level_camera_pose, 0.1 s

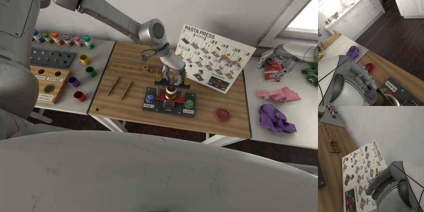R 438 431 349, -1 100 1, -44 -2 90, 37, tips 14 24 134, 25 77 135, 7 78 135, -11 43 71. L 64 535 375, -1 100 0, -90 -1 43, 27, tips 15 -29 133, 26 -73 134, 6 -74 135, -11 -44 64. Base. Head 9 66. Camera 1583, 0 91 41, 100 0 0
R610608337499600501456498590037t500500500i500500500m500500500r500500500 L516634344499600500410499543027t500500500i500500500m500500500r500500500 B500500500 E500500

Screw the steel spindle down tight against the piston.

R609608337499600501456498590038i500501500m500501500r500501500 L516634343500600499400500495026t500499501i500501501m501503500r500501507
